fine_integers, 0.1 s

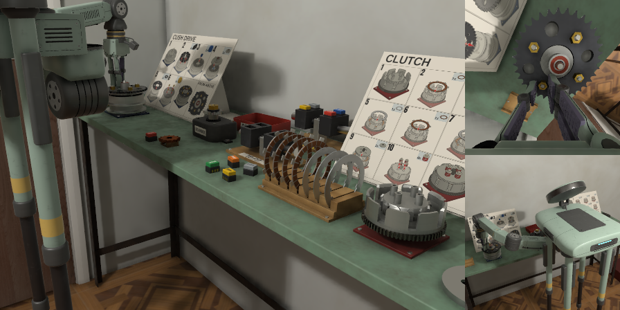R 529 491 109, 0 0 -100, -85 -53 0, 20. Base. Camera -90 -1032 356, 57 76 -31, 81 -59 1
52939,49076,10889,27421,-15267,-14,1988,0,0,0

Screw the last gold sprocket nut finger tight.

52840,48965,10912,30458,-7566,-5,1991,3,3,1
